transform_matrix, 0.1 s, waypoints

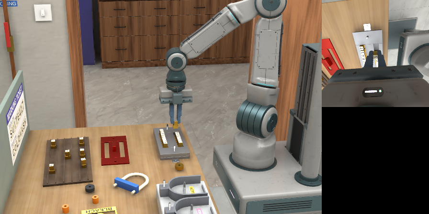R 318 -112 80, 0 0 -100, -100 2 0, 12. Base. Camera 578 1313 737, -13 -91 -39, -99 14 0
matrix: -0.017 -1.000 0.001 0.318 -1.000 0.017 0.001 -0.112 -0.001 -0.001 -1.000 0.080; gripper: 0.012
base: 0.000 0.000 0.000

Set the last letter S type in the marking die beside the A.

matrix: -0.030 -1.000 -0.004 0.313 -1.000 0.030 -0.005 -0.113 0.005 0.004 -1.000 0.073; gripper: 0.000
